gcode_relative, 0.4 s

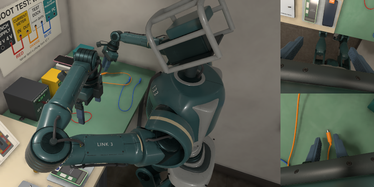R 554 -454 53, 25 30 -92, 75 -66 -1, 30. L 327 131 322, 0 0 -100, 0 -100 0, 110. Base. Camera -5 700 970, 20 -73 -65, -94 -33 8

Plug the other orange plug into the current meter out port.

T1 G91 G1 X1.4 Y-1.1 Z-17.3
